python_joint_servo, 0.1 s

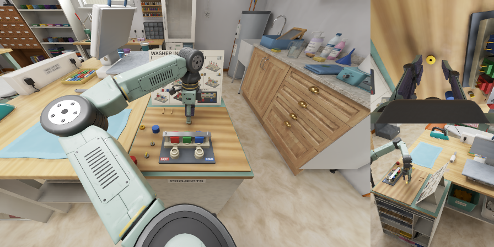R joints -53 108 76 103 68 99 -138, 689 -20 62, 0 0 -100, -99 12 0, 45. Torso joints 560. Base. Head 0 43. Camera 239 0 435, 73 0 -68, 0 -100 0
arm.servo_j([-0.923, 1.891, 1.323, 1.804, 1.192, 1.725, -2.403])
arm.gripper.move(0.045)
torso.move(0.560)
base.move(0.000, 0.000, 0.000)
head.move(-0.002, 0.750)

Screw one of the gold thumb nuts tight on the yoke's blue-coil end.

arm.servo_j([-0.922, 1.883, 1.334, 1.809, 1.209, 1.711, -2.402])
head.move(-0.003, 0.750)
